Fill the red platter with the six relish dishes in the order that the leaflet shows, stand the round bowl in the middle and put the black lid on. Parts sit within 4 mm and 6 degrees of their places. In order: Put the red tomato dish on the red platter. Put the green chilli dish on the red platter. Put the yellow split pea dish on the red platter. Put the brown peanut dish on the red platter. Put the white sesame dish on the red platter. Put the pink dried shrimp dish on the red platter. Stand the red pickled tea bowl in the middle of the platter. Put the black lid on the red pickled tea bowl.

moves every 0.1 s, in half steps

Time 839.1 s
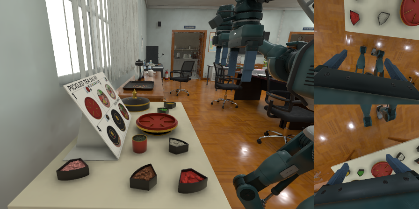C517 R575511453499600501488501401110e621470509 L559516368500600500512500599110e582475298

L500500500500500500466
L494512496500498500500
L482530489500496500500
L468552477500492500500
L455572470500488500500
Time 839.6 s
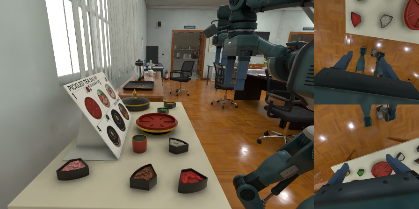C517 R575511453499600501488501401110e621470509 L554524364500600500508500600076e581478296

L447586465500484500500
L440594461500480500500e494542483
L437596459500478500500e496536486
L440594460498478501500e493542490
L440596460499478503500e492544493
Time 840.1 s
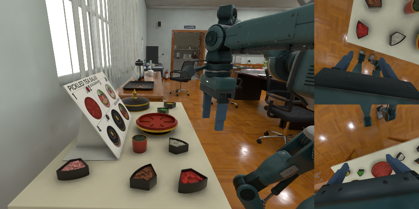C517 R575511453499600501488501401110e621470509 L538549354501600500489500599076e579489293

L440596461501478502500e490542498
L446592463501480502500
L455586470500484500500
L468570479500490500500
L479556488499494503500
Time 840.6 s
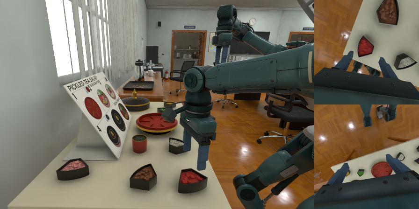C517 R574512453499600501488501401110e621469509 L527571346501600500475500597076e576500293

L489532496499496503500
L497514499
hold
hold
L500502500
L500524496
